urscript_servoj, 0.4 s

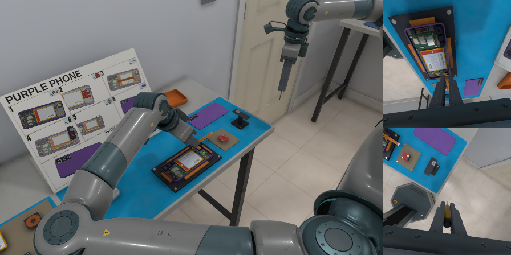R joints 122 57 -102 124 -67 93 -136, 463 -287 1000, 0 0 -100, 37 -93 0, 14. L joints 84 43 -78 113 -78 68 -24, 551 62 902, -2 -56 -83, 100 -3 0, 9. Torso joints 578. Base. Camera 83 537 1545, 53 -53 -66, -70 -71 0
servoj([2.1355, 0.9887, -1.7728, 2.1627, -1.1701, 1.6314, -2.3667]) # right
rq_move(227) # right
servoj([1.4696, 0.7446, -1.3599, 1.9663, -1.3535, 1.1840, -0.4164]) # left
rq_move(236) # left
set_torso([0.578])
set_base([0.000, 0.000, 0.0000])

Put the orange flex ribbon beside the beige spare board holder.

servoj([2.1358, 0.9894, -1.7724, 2.1641, -1.1693, 1.6308, -2.3659]) # right
rq_move(255) # right
servoj([1.4585, 0.5362, -1.3833, 1.7918, -1.4228, 1.1579, -0.3847]) # left
rq_move(242) # left
